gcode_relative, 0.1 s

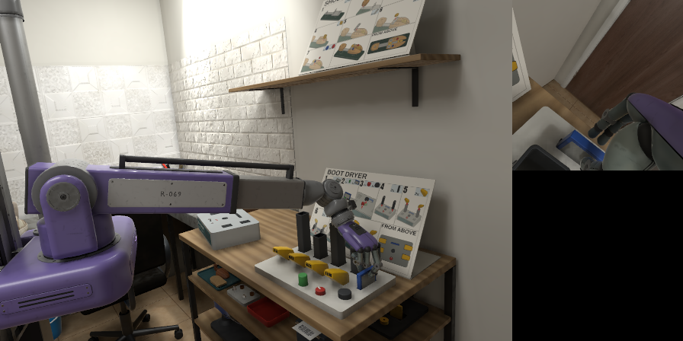R 735 -36 66, 0 0 -100, 34 -94 0, 24, tips 15 28 122, 24 67 123, 6 67 123, -9 31 78, -18 32 70. Camera 237 -778 529, 27 94 -19, 95 -29 -9

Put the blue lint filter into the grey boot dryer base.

G4 P0
